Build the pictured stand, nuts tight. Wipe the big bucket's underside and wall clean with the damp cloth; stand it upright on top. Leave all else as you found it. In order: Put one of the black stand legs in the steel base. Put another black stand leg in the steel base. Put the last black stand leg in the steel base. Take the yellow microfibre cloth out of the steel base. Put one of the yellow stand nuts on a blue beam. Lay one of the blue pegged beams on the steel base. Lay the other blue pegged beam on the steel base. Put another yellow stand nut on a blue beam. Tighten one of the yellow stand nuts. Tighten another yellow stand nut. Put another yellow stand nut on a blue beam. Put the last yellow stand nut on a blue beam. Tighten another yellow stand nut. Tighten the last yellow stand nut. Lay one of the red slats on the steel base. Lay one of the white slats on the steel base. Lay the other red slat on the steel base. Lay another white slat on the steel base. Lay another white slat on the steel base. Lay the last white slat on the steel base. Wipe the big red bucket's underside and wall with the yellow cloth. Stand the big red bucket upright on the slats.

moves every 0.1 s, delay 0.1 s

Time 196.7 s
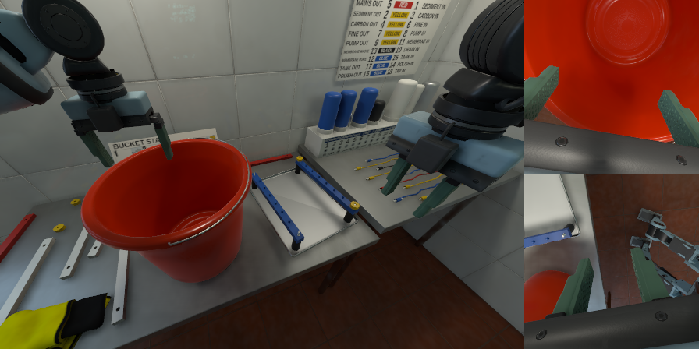C540 R556559298499600501546501411042e624529269 L433560325500600499597500524108e380527275 E500540

B505510502
B506513504
B507516504
B508518505
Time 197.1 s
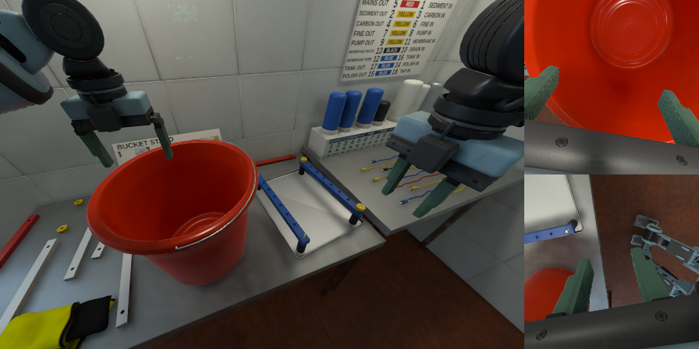C540 R556559298499600501546501411042e625529268 L432560325500600499597501524108e381527275 E500540

B510521505
B512524506
B513527507
B514529508
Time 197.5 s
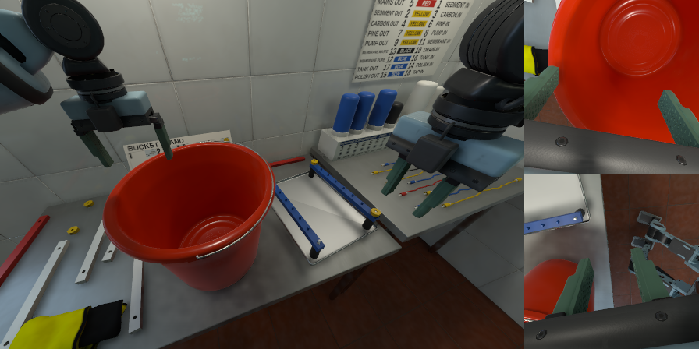C540 R556559298499600501546501411042e625529268 L432559325500600499597501524108e381527275 E500540

B515531508
B516532508
B516534509
B517536509
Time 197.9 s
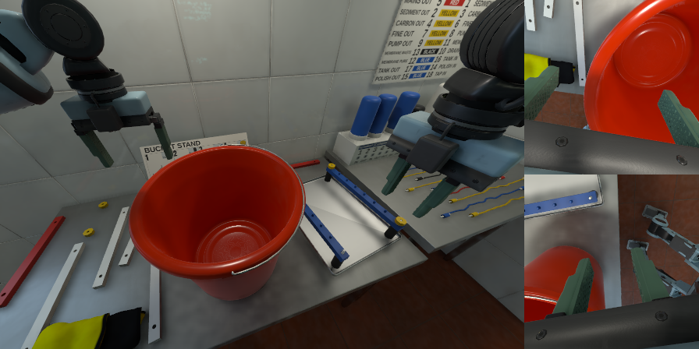C540 R556559298499600501546501411042e624529269 L432560325500600499597501524108e380527275 E500540

B518537509
B518537510
B518538510
B519539510
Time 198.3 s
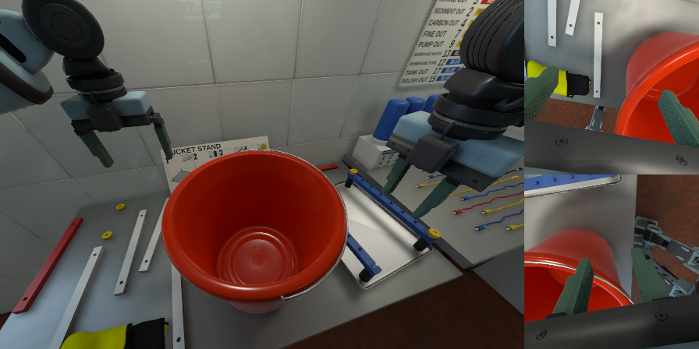C540 R556559298499600501546501411042e626529267 L432560325500600499597500524108e382527274 E500540

B519539510
B518538510
B518538510
B518537510
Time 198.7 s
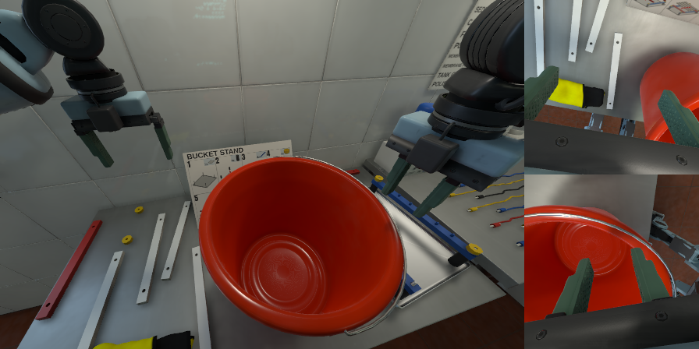C540 R556559298499600500546501411042e626529267 L432560325500600499597500524108e382527274 E500540

B517536509
B517535509
B516533509
B515531508
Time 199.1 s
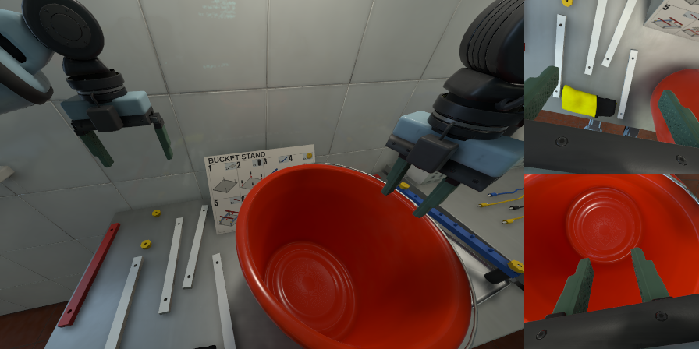C540 R556559298499600501546501411042e624529268 L432560325500600499597500524108e380527275 E500540

B514529507
B513527507
B512525507
B511522506
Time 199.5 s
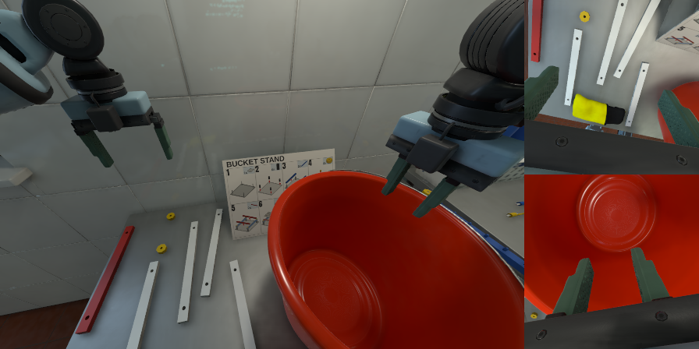C540 R556559298499600501546501411042e624529268 L432560325500600499597500524108e380527275 E500540

B510520505
B508517504
B507513503
B505510503
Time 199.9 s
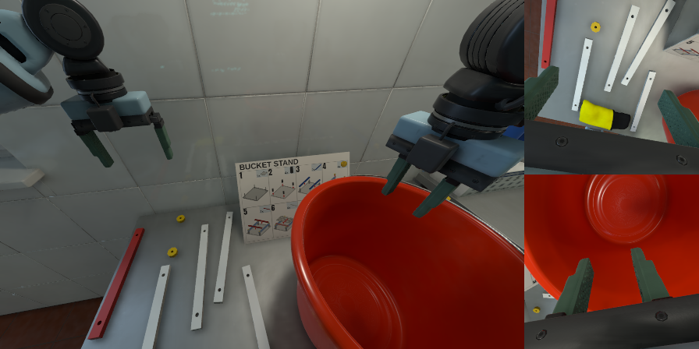C540 R556559298499600500546501411042e624529268 L432560325500600499597500524108e380527275 E500540

B503507502
B502504501
hold
hold
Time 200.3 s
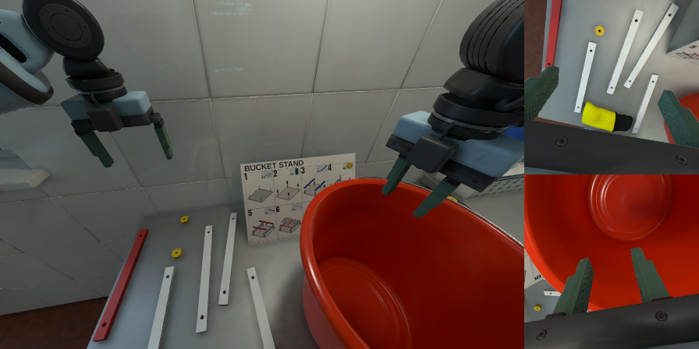C540 R556559298499600501546501411042e624529268 L432560325500600499597500524108e380527275 E500540

hold
hold
hold
L499510503500493500500
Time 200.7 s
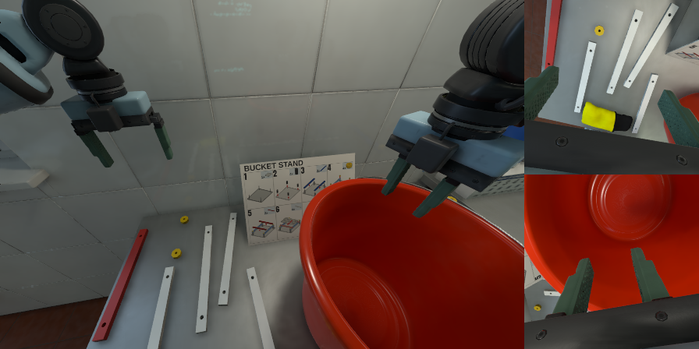C540 R556559298499600501546501411042e624529269 L432560325500600499597501524108e380527275 E500540

L498520506500485500500
L497525507500482500500
L497526508500481500500
L497526508500481500500
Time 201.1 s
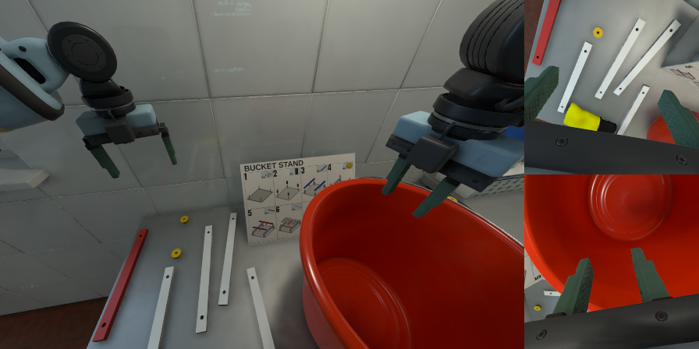C540 R556559298499600501546501411042e624529268 L432567327500600499591501541108e379530275 E500540

L497525508500481500500
L497526507500481500500e499506501
L497526507500481500500
L497525507500482500500
